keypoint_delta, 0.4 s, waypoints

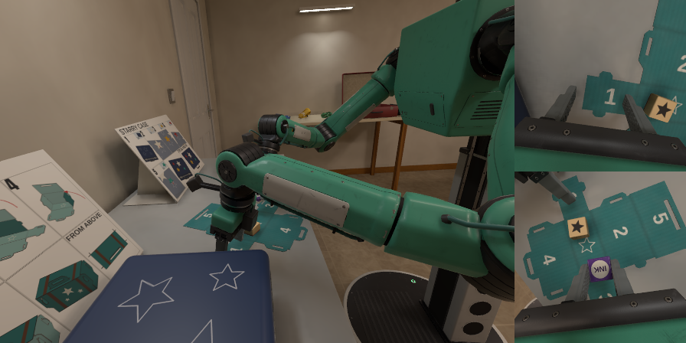R -16 291 613, -28 87 -41, -83 0 56, 33. L -79 330 429, -20 97 14, 40 -5 92, 72. Base. Camera 357, -2 34 94, 100 6 0

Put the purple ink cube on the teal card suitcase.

R512528481489499505510499490 L500500500 B500500500
